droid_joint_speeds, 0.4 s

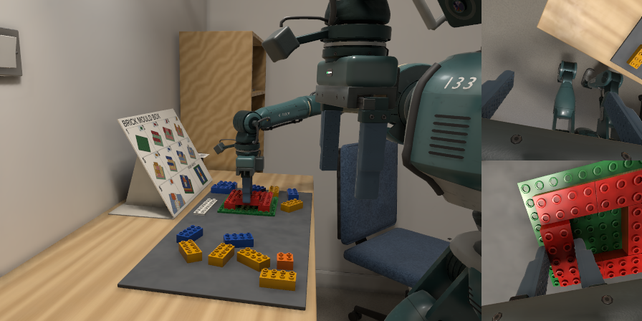R joints 85 79 -96 107 -94 81 42, 394 -408 51, -2 -1 -100, -23 -97 1, 30. L joints 127 58 -101 120 117 -98 63, 350 226 272, 0 0 -100, 0 -100 0, 110. Torso joints 327. Base. Camera 499 632 368, -8 -98 -20, -100 8 2

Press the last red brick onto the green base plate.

[-0.02, 0.02, -0.01, 0.03, -0.03, -0.05, 0.02, 1.00, 0.00, 0.00, 0.00, 0.00, 0.00, 0.00, 0.00, 0.00, 0.000, 0.000, 0.000, 0.000]
